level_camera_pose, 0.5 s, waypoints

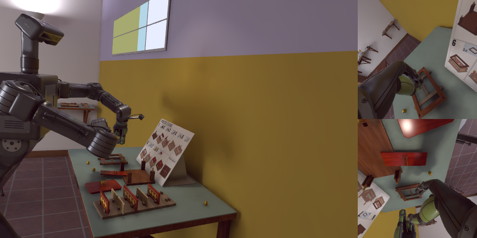R -315 393 1383, 27 20 94, -43 90 -7, 66, tips 15 6 124, 24 87 125, 6 89 125, -10 40 66, -21 39 60. L -291 406 1537, -1 100 1, 27 1 -96, 0, tips 15 -41 124, 23 -50 125, 7 -50 125, -10 -41 61, -21 -40 55. Base. Camera 535, 1 15 99, 100 -10 0
R421598596527520594457590493066t500500500i500500500m500500500r500500500l500500500 L427602634499600501527501404000t500500500i500500500m500500500r500500500l500500500 B500500500

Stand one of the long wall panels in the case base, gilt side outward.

R424600592550542576429570509061t500503500i501498500m500497500r500501500 Lt500496499i500502499m500502499
